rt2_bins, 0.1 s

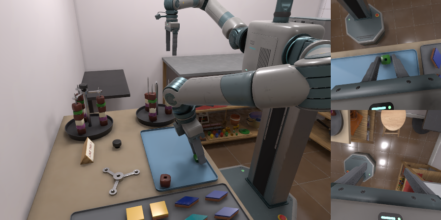R 409 -443 237, 0 0 -100, 0 -100 0, 128. L 509 283 21, -33 -1 -94, -2 100 0, 42. Base. Camera 775 837 496, -23 -87 -44, -97 25 1

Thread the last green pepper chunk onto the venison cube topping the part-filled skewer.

0 128 128 128 128 128 128 0 128 128 128 128 129 128 198 128 128 128
